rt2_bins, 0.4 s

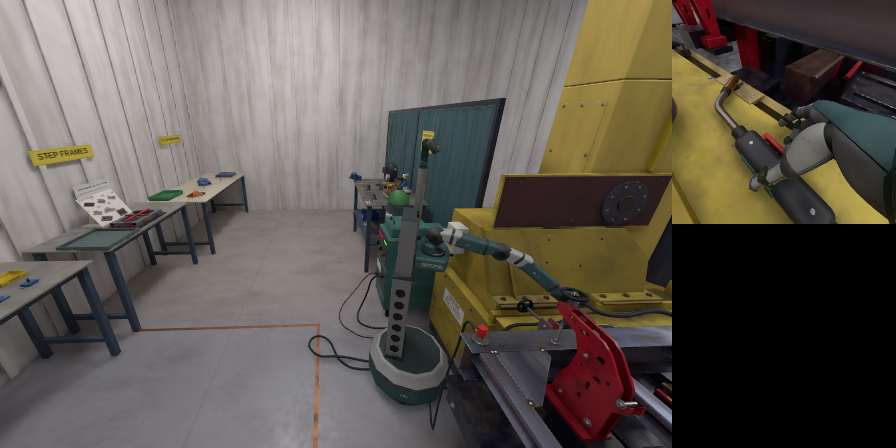R 858 -81 780, 34 45 -82, 63 -76 -15, 60, tips 23 -4 125, 30 97 125, 6 45 111. Base. Camera -58 -1537 1804, -29 88 -37, 95 31 0

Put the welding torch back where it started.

0 124 142 127 128 127 133 135 128 128 128 128 128 128 128 128 128 128 128 128
